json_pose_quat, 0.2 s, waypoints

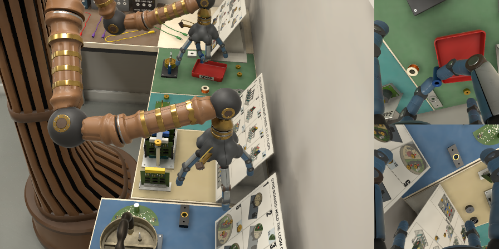R 445 -679 1013, 0 0 -100, 0 100 0, 195, tips 0 -110 179, 109 0 179, 0 109 179, -109 0 179. L 599 93 912, 1 -5 -100, -12 99 -5, 9, tips 0 14 162, 116 0 177, 0 -14 162, -116 0 177. Base. Camera 143 -1465 1973, 19 72 -67, 98 -21 5
{"right": {"position": [0.445, -0.679, 1.013], "rotation": [0.000, 0.000, 1.000, 0.000], "gripper": 0.195, "thumb": [0.000, -0.110, 0.179], "index": [0.109, 0.000, 0.179], "middle": [0.000, 0.109, 0.179], "ring": [-0.109, 0.000, 0.179]}, "left": {"position": [0.599, 0.093, 0.912], "rotation": [0.002, -0.059, 0.998, -0.024], "gripper": 0.009, "thumb": [0.000, 0.014, 0.162], "index": [0.116, 0.000, 0.177], "middle": [0.000, -0.014, 0.162], "ring": [-0.116, 0.000, 0.177]}, "base": [0.000, 0.000, 0.000]}

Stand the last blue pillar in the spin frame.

{"right": {"position": [0.445, -0.680, 1.013], "rotation": [0.000, 0.000, 1.000, -0.001]}, "left": {"position": [0.597, 0.097, 0.912], "rotation": [-0.003, -0.038, 0.999, -0.023], "gripper": 0.000, "thumb": [0.000, 0.002, 0.152], "middle": [0.000, 0.000, 0.152]}}
